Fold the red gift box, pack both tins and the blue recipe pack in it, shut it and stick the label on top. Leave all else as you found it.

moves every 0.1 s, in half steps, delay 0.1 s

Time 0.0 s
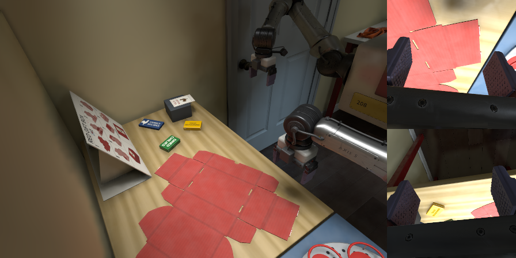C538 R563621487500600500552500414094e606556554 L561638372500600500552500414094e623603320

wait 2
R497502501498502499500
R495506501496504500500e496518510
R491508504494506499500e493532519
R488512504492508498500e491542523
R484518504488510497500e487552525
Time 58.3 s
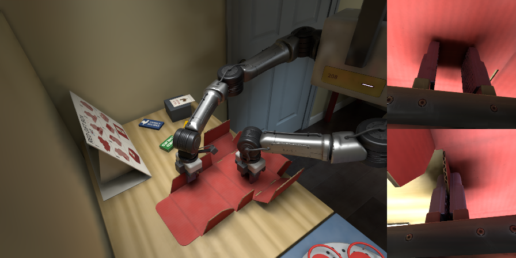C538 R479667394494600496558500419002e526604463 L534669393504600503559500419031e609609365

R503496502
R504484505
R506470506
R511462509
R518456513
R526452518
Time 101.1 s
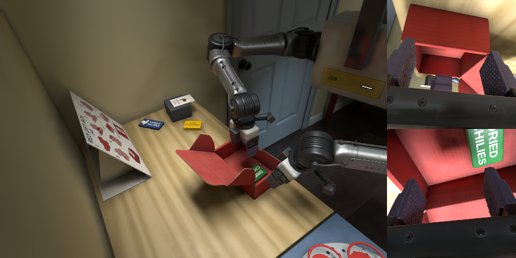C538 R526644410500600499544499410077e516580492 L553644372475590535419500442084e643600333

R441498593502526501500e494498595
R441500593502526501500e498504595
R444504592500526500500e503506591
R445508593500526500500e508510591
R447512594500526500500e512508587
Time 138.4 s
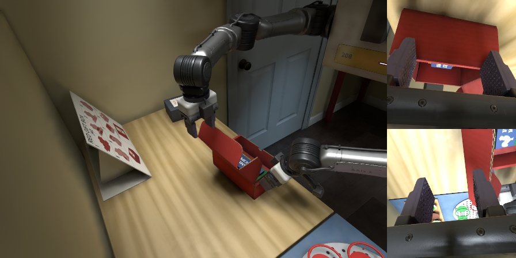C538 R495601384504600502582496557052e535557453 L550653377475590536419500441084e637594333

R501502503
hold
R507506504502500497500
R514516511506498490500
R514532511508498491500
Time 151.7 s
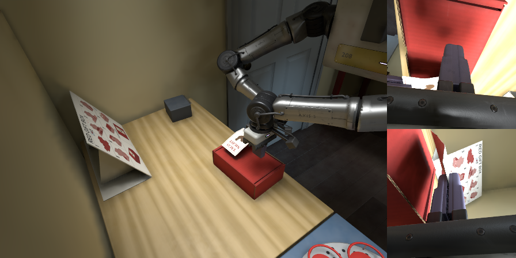C538 R537639414417500444501400500000e531608500 L540636389500600500418500443000e611575352

R502500492
hold
hold
hold
R499518502502498497500 L476504513
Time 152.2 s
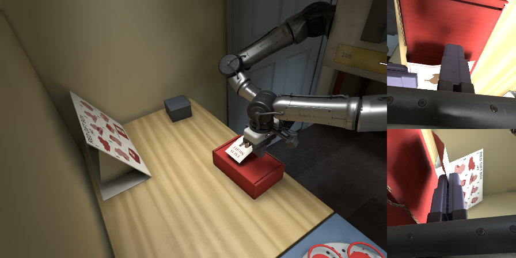C538 R538639412417500444500400500000e532608499 L540636389500600500418500443000e611575352

R498534503505498491500 L452508529500498500500
R499536506513498482500 L437514541
R502530504518500474500 L436520540
R502522501522500469500 L444528534
R502518501522500469500e487470499 L460536527
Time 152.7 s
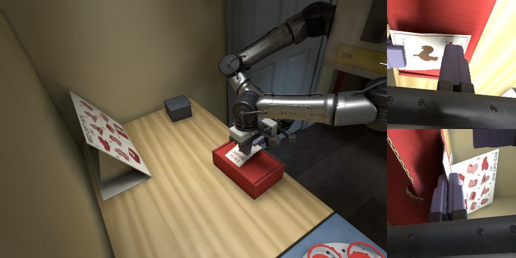C538 R538647412419518444486402490000e532608501 L526640397500600500418500442000e601580371

R502510501517500475500e485464491 L478540517
R503504499513500482500e487470490 L489540510
L496536502
L500530500500500500500
R500502500 L502520501
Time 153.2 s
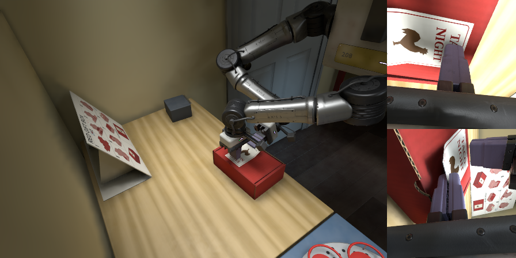C538 R538649412424537447470407479000e529602499 L522649401500600500418500442000e599585380

L502514501
R500500500 L503510499
L506510501
L515496509
L526484518e504480470
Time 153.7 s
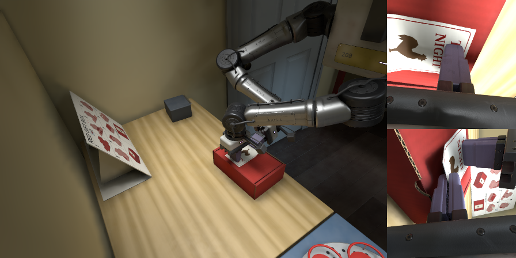C538 R538649412424537447470407479000e529602499 L522651401499600500418499442000e599586378

L537492525e511486462
L537508525e512500470
L526516518
L512512507
R498498499500500500500 L504512500
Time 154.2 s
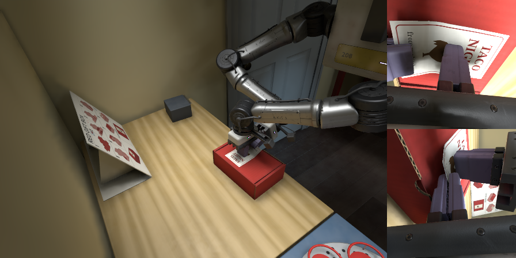C538 R539649413424537447469407478000e529603499 L530651406500600500418500442000e601585372

L504514500
hold
hold
R498494499499500502514e494488494
R498492499e492482490
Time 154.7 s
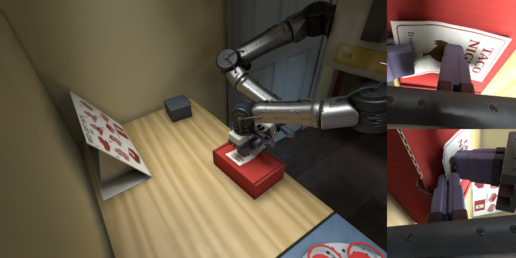C538 R538649413424538447469408478000e529602499 L530651406499600500418499442000e601585372

R498488499e493480489
R500486500e494482491
R510494506e496490495
R519494514
R528490519
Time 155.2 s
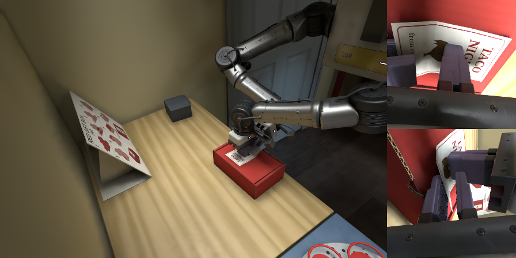C538 R539647413424537447469407479014e528598497 L530651406500600500418500442000e601585372

R526486523 L504510500
R515480544501500498500 L503496502
R499476570503500495500 L507480504
R477480580510500487500 L515478514
R455488573514500481500 L525490520
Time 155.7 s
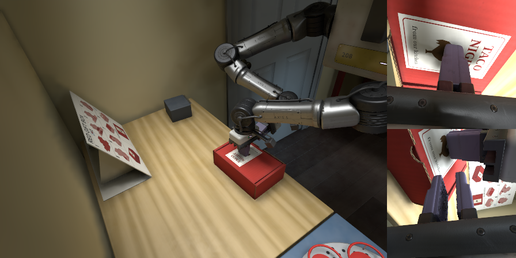C538 R542642425425541447467409477014e526593510 L531649407500600500418500442000e602583370

R447492568515502476500 L531500522
R448492566514502473500 L529506518
R450488556508506472500 L518512513e503500495
R451486543501512472500 L507518507e498502503
R454486533497516475500 L503516502
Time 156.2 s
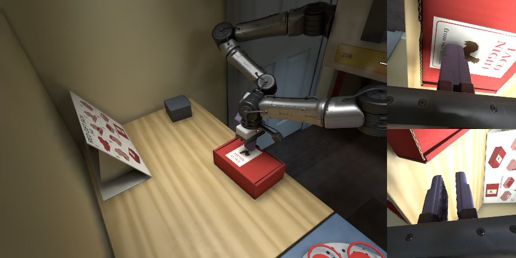C538 R527639443437563456444423470014e529579534 L537651412500600500418500442000e603584368

R456486530497516475500 L503514499
R459486529497516475500 L503510499
R464486528497516477500 L504512500
R480492518498510485500 L504514500
R493498507499504495500
